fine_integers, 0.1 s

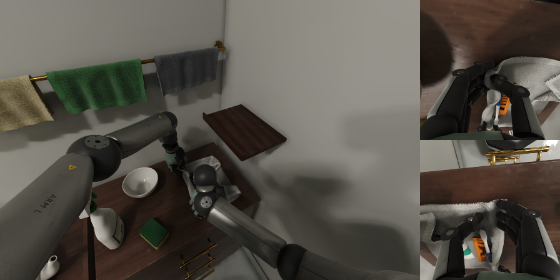R 478 -35 21, 6 3 -100, -36 93 0, 23, tips 0 -21 145, 23 20 146, 0 19 146, -23 19 147. L 684 63 35, 5 -9 -99, 35 -93 10, 1, tips 0 8 146, 23 -1 145, 0 -10 148, -23 -1 145. Base. Head -8 42. Camera 138 -11 706, 73 -10 -67, -14 -99 0
47833,-3528,2065,-5573,30266,239,2276,0,-2146,14488,2303,2036,14646,0,1900,14647,-2303,1899,14678,68438,6274,3517,29952,5479,469,107,0,835,14580,2303,-133,14512,0,-1042,14815,-2303,-69,14496,0,0,0,-1395,7319

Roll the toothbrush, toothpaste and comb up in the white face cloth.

47896,-3724,1877,-5590,30243,189,1352,0,-1646,14488,2303,1532,14650,0,1396,14648,-2303,1395,14679,68469,6239,3517,29935,5476,463,0,0,-188,14109,2303,-74,14483,0,-123,14505,-2303,-29,14476,-2,-3,-1,-1392,7316
